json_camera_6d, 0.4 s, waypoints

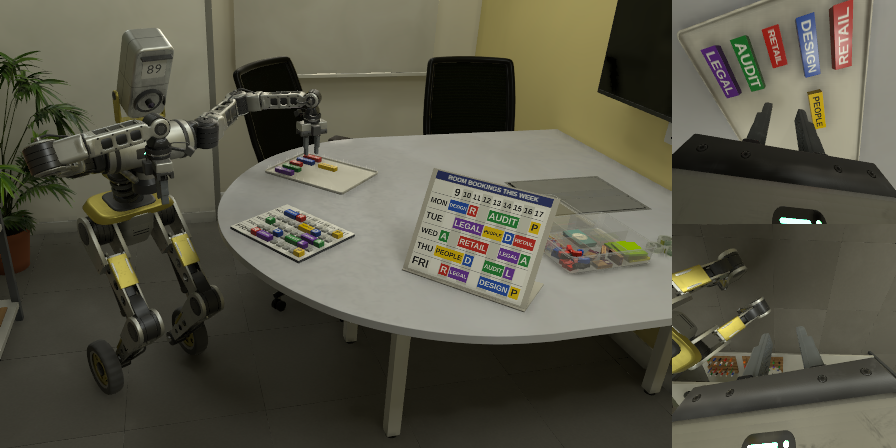R -491 -77 1766, -3 90 44, 48 40 -78, 35. L -96 -282 2426, -4 90 43, 87 -18 45, 33. Base. Camera 896, 4 -90 -44
{"right": {"position": [-0.491, -0.077, 1.766], "rotation": [0.875, -0.185, 0.448, 0.483, 0.399, -0.779], "gripper": 0.035}, "left": {"position": [-0.096, -0.282, 2.426], "rotation": [-0.484, -0.399, 0.779, 0.874, -0.179, 0.452], "gripper": 0.033}, "base": [0.000, 0.000, 0.000]}

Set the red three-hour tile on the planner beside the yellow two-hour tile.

{"right": {"position": [-0.491, -0.076, 1.766], "rotation": [0.875, -0.185, 0.448, 0.483, 0.399, -0.779], "gripper": 0.035}, "left": {"position": [-0.095, -0.316, 2.528], "rotation": [-0.803, -0.290, 0.521, 0.595, -0.335, 0.730], "gripper": 0.033}, "base": [0.000, 0.000, 0.000]}
